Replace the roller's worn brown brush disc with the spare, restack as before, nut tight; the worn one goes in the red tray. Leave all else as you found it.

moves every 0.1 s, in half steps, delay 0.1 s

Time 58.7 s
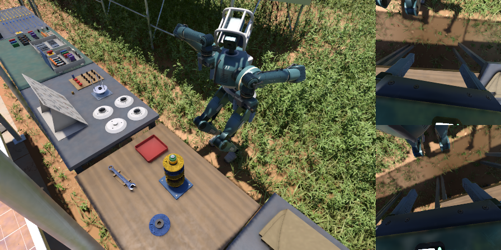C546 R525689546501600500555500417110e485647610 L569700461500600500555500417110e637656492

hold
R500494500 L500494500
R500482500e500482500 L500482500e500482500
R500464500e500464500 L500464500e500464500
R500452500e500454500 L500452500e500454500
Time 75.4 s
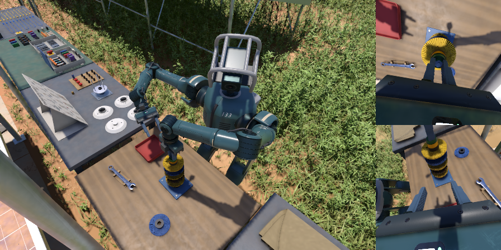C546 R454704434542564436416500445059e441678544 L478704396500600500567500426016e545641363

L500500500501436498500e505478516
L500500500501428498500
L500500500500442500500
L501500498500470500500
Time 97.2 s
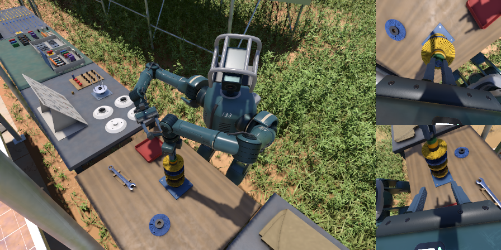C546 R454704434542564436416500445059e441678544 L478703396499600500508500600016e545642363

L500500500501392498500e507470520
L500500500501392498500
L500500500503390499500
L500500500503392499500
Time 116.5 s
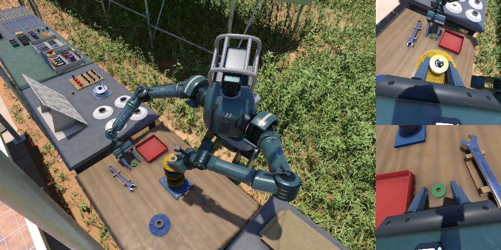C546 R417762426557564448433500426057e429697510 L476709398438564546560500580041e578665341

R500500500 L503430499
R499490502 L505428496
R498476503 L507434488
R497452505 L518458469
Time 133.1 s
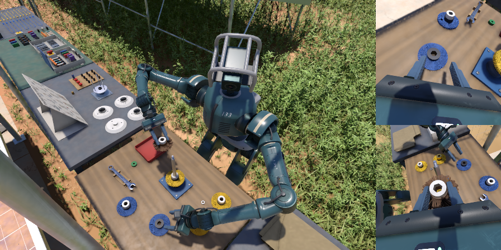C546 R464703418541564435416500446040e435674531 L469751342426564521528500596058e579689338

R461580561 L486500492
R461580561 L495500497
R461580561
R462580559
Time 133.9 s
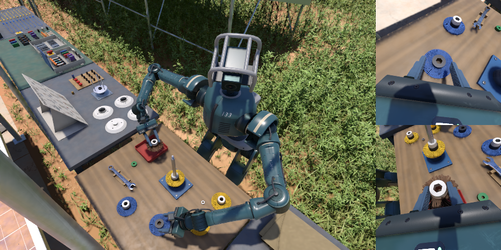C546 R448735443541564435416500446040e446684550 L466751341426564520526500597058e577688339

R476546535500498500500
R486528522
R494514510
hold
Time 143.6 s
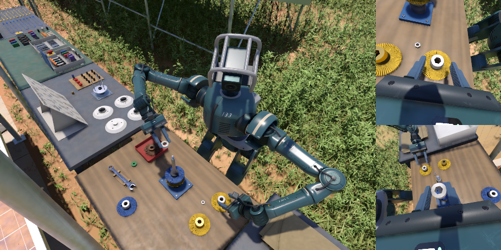C546 R471692406548564440422500437035e431663513 L539750367454565561579500561059e631686355

R508500490 L495508504
R517500477 L493520508
R530502459501502503500 L489534515500496500500
R540506449 L488542518500494500500
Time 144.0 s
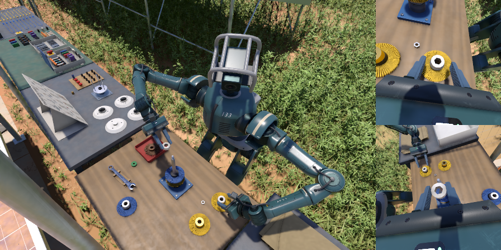C546 R473692403548564440422500437035e431662511 L538753369453565561579500561059e630686354

R532516458 L490536517
R518530476 L491524511500498500460
R508538490498500499500 L494512506500498500460
R504544497 L499504502500498500460
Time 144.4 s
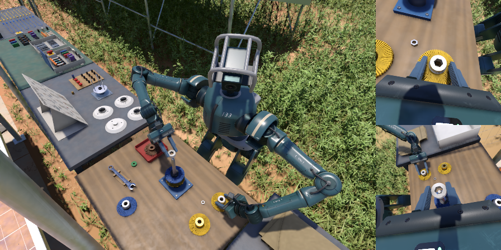C546 R479697395547565440422500438035e431659501 L536759372452564559578500563048e628688352

R500548500 L500500500500500500460
R499550502 L500500500500500500490
R499562502 L500500500500500500490
R497578501e494522490 L500500500500500500490
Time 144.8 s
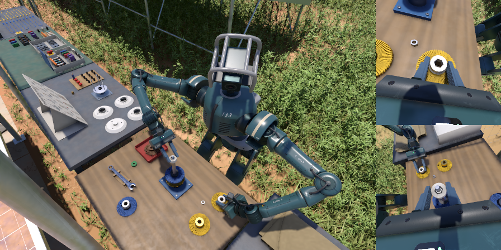C546 R479709395547564440422500438035e430665500 L536759372452564559577500563041e627688352

R497586501
R497584501
R497576501
R497560501
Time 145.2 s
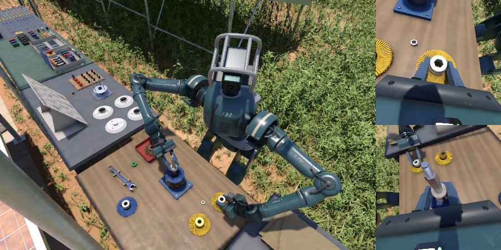C546 R479725395547564440422500438035e429669497 L536759372452564559578500563041e627688352

R497542501
R497528501502500501523
hold
hold
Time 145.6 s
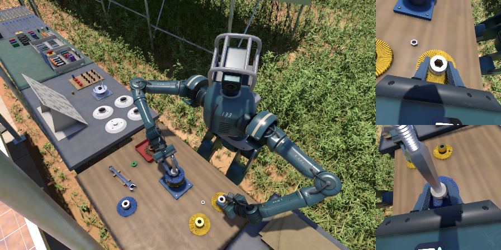C546 R479733395547565440422500438044e428674496 L536759372452564559578500563041e627688352

hold
R500500500
hold
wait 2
R492498510 L500488500
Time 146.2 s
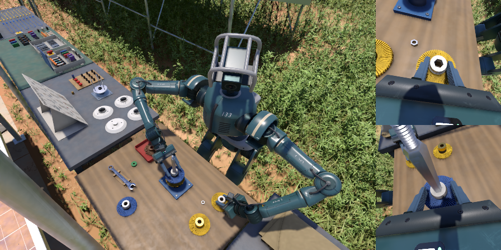C546 R479733396547565440422500438058e428674496 L536759372452564559578500563041e627688352

R483494523 L500472500
R468490542 L495448502
R452490553 L485426506
R437494543498504499500 L469414510500498500500
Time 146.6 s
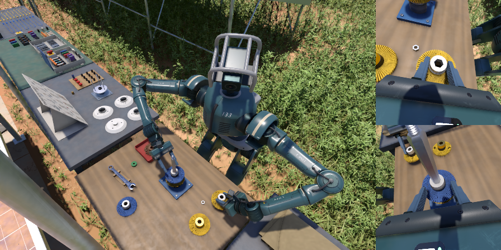C546 R474732402547565440422500438058e428675502 L535752372452565559577500563041e629687353

R430502518498510499500 L453412515502496501500
R425514483500516500500e501504503 L442414518502494501500
R419522452500522500500 L439414519502494501500e464488475
R417528435500524500500e495496472 L437414518500494500500e456480473
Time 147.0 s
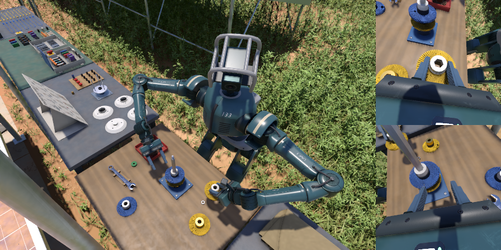C546 R458734403542564436416500445058e428679512 L524733375449565557575500566041e627686352

R415530430500526500500e494516442 L436414517500494500500
R415534427502526501500 L437416518502494501500
R416530428499526502500 L440414517502494501500
R416532428499526502500 L440414517502494501500
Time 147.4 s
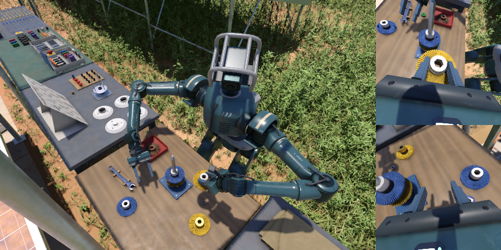C546 R438741386528564429407500464058e427682497 L509712379447565555572500570041e614679344

R415530430500526500500 L438416516500494500500
R422526434500524500500 L443422516500494500500
R432524441499522502500 L448430515
R453518460499516502500 L465452510
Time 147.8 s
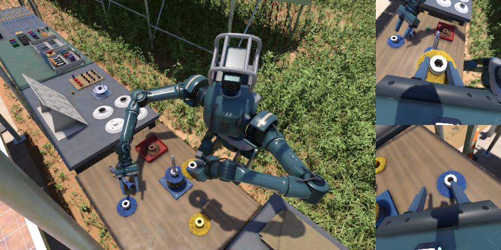C546 R424746373517564425402500478058e428687486 L498697382445565553569500572041e603674341

R471510475500510500500 L478470506502498501500
R486504488
L497496501
L500500500
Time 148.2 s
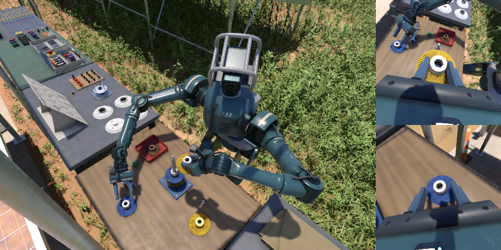C546 R418748368512564424401500484058e430690479 L494691383444564552568500573041e597670340

hold
R500502500 L499500502
R500508496 L491500509
R501520489 L478500520
R502534480499500502500 L458502538e453480499
R502544476 L442502555499498502500e436472501
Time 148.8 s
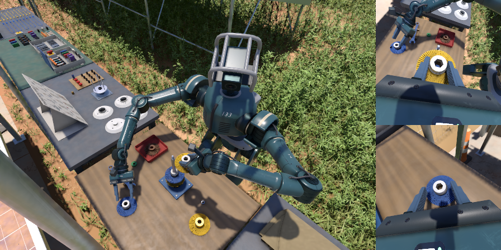C546 R418750367512564424401500484058e431691478 L491691385444564553568500573041e594670340

R502538480 L438502557e429472504
R501524487500502500460 L448506549
R499514493500502500460 L466520532500500500500
R499504497500500500460 L482532515
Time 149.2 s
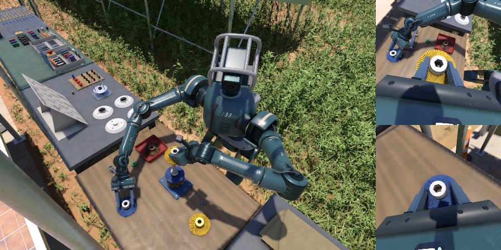C546 R419758363512564424401500485057e433697473 L479693396444564552568500574041e580664341

R500500500500500500460 L494542503
R500500500500500500490 L500544500
R500500500500500500490 L500546500
R500498500500500500490 L500546500
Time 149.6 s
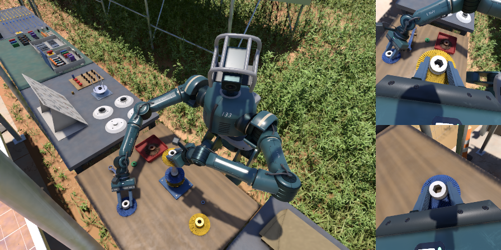C546 R419758363511564424401500485041e433698473 L477701398444564552568500573041e577667340

L501548498
L501552498
L501564498
L501576498e495524497
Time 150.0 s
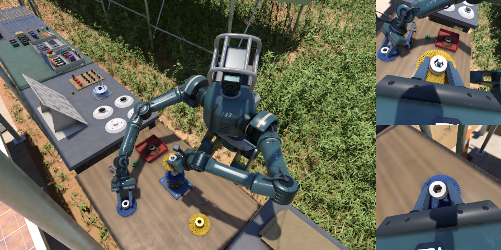C546 R419758363511564424401500485041e433698473 L476711398444564552568500573041e577672339

L501572498
L502558497
L502542497500498500500
L502528497500498500517
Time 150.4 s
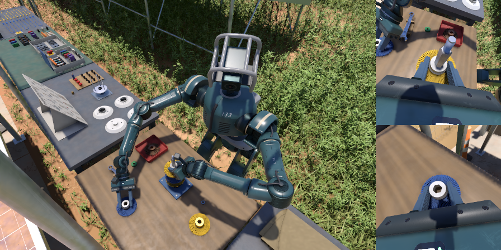C546 R419758363511564424401500485041e433698473 L477727398444564552568500573041e575678339

L500512496
hold
L500500500
hold
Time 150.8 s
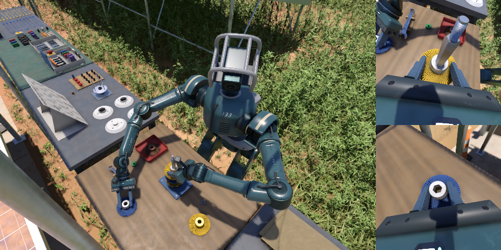C546 R419758363511564424401500485041e433698472 L477729398443564552568501574058e575679339

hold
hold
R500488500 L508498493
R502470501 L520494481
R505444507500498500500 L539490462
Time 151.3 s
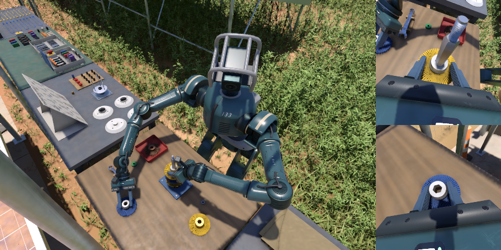C546 R419757363512564424401500485041e433696473 L478729397443564552568500574058e578679338

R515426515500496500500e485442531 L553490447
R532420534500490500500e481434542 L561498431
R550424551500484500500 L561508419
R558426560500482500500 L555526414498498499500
